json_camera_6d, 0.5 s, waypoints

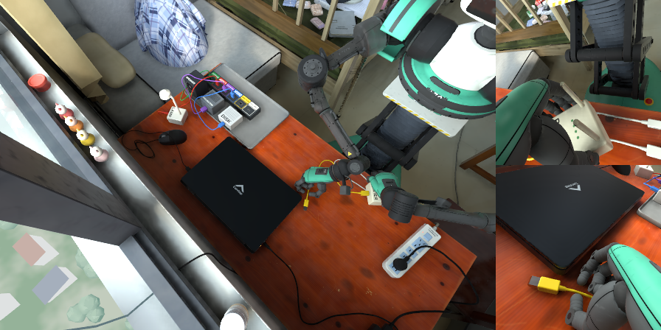R 214 107 911, -13 70 71, -91 -36 19, 5, tips 17 33 107, 18 62 108, 7 44 74, -10 40 66, -21 39 60. L 447 91 825, 21 43 88, -10 90 -42, 63, tips 15 -8 124, 21 -86 125, 4 -86 125, -12 -85 122, -27 -84 110. Base. Camera 878, -3 -41 -91
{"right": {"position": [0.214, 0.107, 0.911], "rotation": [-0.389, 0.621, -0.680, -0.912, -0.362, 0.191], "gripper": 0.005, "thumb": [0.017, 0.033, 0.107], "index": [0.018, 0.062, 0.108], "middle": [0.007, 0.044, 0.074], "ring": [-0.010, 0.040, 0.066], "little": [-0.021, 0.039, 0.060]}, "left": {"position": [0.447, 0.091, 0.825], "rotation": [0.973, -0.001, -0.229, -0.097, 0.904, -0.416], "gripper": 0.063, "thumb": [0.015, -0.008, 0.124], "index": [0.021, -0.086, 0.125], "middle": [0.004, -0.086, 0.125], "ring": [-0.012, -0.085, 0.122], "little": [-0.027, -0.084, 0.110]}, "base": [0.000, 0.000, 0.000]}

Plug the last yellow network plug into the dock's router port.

{"right": {"position": [0.214, 0.106, 0.912], "rotation": [-0.396, 0.617, -0.680, -0.909, -0.370, 0.195], "gripper": 0.000, "thumb": [0.018, 0.037, 0.106], "index": [0.019, 0.055, 0.108], "middle": [0.007, 0.044, 0.074], "ring": [-0.010, 0.040, 0.066], "little": [-0.021, 0.039, 0.060]}, "left": {"position": [0.446, 0.091, 0.825], "rotation": [0.974, 0.000, -0.228, -0.097, 0.904, -0.416], "gripper": 0.048, "thumb": [0.020, -0.067, 0.101], "index": [0.021, -0.051, 0.118], "middle": [0.005, -0.068, 0.122], "ring": [-0.012, -0.077, 0.121], "little": [-0.026, -0.081, 0.110]}, "base": [0.000, 0.000, 0.000]}
